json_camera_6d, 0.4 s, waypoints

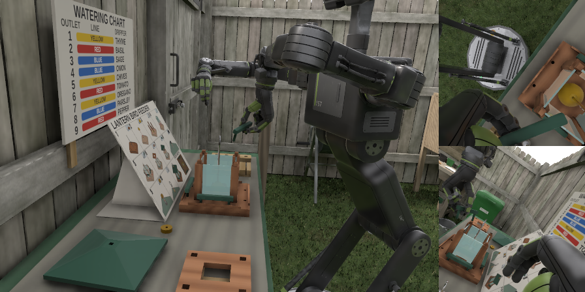R -52 -181 1341, 2 97 -23, -10 -23 -97, 26, tips 15 26 124, 24 67 125, 6 67 125, -10 40 66, -21 39 60. L 80 -60 1077, -69 58 44, -65 -76 -1, 0, tips 15 -39 122, 23 -55 124, 7 -53 123, -10 -43 56, -22 -42 51. Base. Camera 1271, 4 -96 -26
{"right": {"position": [-0.052, -0.181, 1.341], "rotation": [0.995, -0.045, -0.093, -0.101, -0.225, -0.969], "gripper": 0.026, "thumb": [0.015, 0.026, 0.124], "index": [0.024, 0.067, 0.125], "middle": [0.006, 0.067, 0.125], "ring": [-0.010, 0.040, 0.066], "little": [-0.021, 0.039, 0.060]}, "left": {"position": [0.080, -0.060, 1.077], "rotation": [-0.331, 0.289, -0.898, -0.646, -0.763, -0.007], "gripper": 0.000, "thumb": [0.015, -0.039, 0.122], "index": [0.023, -0.055, 0.124], "middle": [0.007, -0.053, 0.123], "ring": [-0.010, -0.043, 0.056], "little": [-0.022, -0.042, 0.051]}, "base": [0.000, 0.000, 0.000]}

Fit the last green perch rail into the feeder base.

{"right": {"position": [-0.052, -0.181, 1.341], "rotation": [0.995, -0.046, -0.093, -0.101, -0.226, -0.969], "gripper": 0.026, "thumb": [0.015, 0.026, 0.124], "index": [0.024, 0.068, 0.125], "middle": [0.006, 0.068, 0.125], "ring": [-0.010, 0.041, 0.066], "little": [-0.021, 0.039, 0.060]}, "left": {"position": [0.084, -0.032, 1.040], "rotation": [-0.083, 0.237, -0.968, -0.784, -0.615, -0.084], "gripper": 0.000, "thumb": [0.017, -0.047, 0.120], "index": [0.022, -0.049, 0.122], "middle": [0.006, -0.052, 0.122], "ring": [-0.010, -0.043, 0.056], "little": [-0.021, -0.041, 0.052]}, "base": [0.000, -0.001, 0.001]}
